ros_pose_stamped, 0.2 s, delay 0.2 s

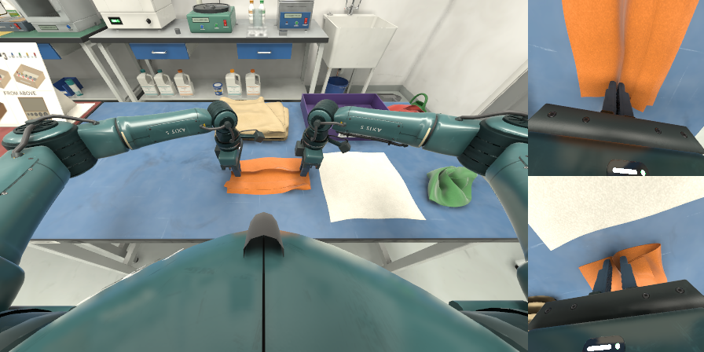R 490 -134 14, 1 6 -100, -100 7 0, 16. L 482 88 14, 0 -6 -100, -100 7 0, 3. Base. Head 0 52. Camera 104 0 468, 62 0 -78, 0 -100 0
right_pose: {position: {x: 0.4896, y: -0.1342, z: 0.0141}, orientation: {x: -0.683, y: 0.729, z: 0.018, w: 0.022}}
right_gripper: {position: 0.0159}
left_pose: {position: {x: 0.4824, y: 0.0877, z: 0.0141}, orientation: {x: 0.683, y: -0.730, z: 0.022, w: 0.023}}
left_gripper: {position: 0.0026}
base: {forward: 0.0000, left: 0.0000, turn_left: 0.000}
head: {pan: -0.001, tilt: 0.900}

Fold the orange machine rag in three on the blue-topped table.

right_pose: {position: {x: 0.4896, y: -0.1354, z: 0.0111}, orientation: {x: -0.684, y: 0.728, z: 0.019, w: 0.023}}
right_gripper: {position: 0.0104}
left_pose: {position: {x: 0.4826, y: 0.0878, z: 0.0112}, orientation: {x: 0.682, y: -0.730, z: 0.022, w: 0.024}}
left_gripper: {position: 0.0027}
head: {pan: -0.004, tilt: 0.899}
